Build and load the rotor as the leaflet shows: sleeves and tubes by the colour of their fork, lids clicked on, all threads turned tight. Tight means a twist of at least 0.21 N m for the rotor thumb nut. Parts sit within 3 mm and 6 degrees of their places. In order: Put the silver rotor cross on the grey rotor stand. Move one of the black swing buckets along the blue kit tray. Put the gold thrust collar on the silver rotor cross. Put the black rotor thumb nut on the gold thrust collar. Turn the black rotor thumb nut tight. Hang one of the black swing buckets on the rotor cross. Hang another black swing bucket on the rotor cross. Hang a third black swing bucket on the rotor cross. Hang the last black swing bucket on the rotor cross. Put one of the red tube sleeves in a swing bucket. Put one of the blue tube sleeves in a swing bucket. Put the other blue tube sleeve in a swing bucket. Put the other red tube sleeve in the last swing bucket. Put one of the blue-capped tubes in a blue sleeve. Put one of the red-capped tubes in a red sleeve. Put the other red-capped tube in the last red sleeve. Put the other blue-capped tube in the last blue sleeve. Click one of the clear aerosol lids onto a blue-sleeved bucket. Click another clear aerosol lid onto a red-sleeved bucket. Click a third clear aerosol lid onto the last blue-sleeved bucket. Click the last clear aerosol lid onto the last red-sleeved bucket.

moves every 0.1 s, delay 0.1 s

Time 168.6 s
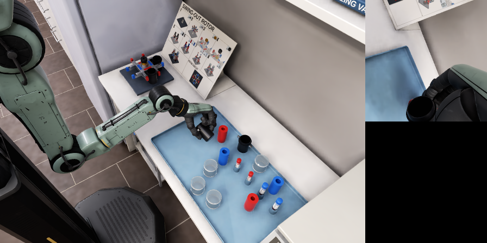C552 R520712405531589468574499568037t519525649i531580650m508582650r487549570e409676358

R501495505511519508500m500492497r500501498
R500497505511519507500
R499499504512519506500r499502499
R500500503512518505500
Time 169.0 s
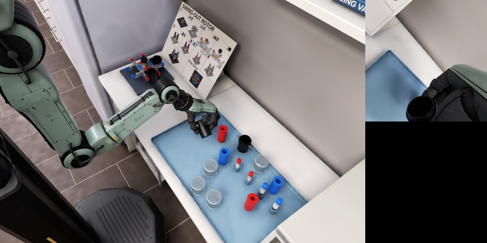C552 R519711408511597477590500543037t519525649i531580650m508582649r487551568e415676361

R499500503512518505500
R499500504513519503500
R499500503513519502500
R498501503513518501500
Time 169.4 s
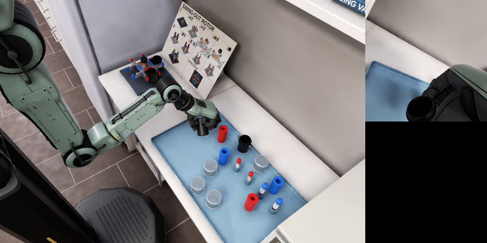C552 R518711410500600498599500511037t519525649i531580650m508582649r486552567e416676362

R497501503513518500500
R497501503514518499500
R497501503514519499500
R496501504513519498500
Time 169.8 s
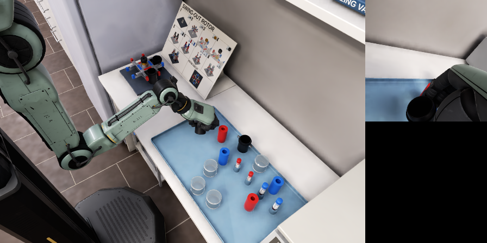C552 R517712413503598519598500483037t519525649i531580650m508582649r486552567e413676360

R496501504513518496500
R496501503513518495500
R495502504512519495500
R495502504512519494500
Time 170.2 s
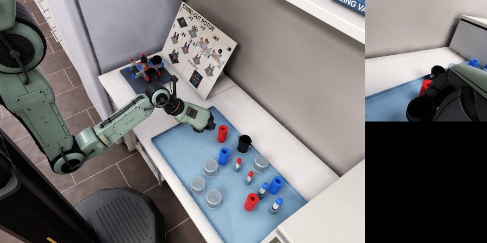C552 R516712415517592535589500455037t519525649i531580650m508582649r486552567e408676356

R495502504512519493500
R495502505511519492500
R495503506510518491500
R495504506510518491500
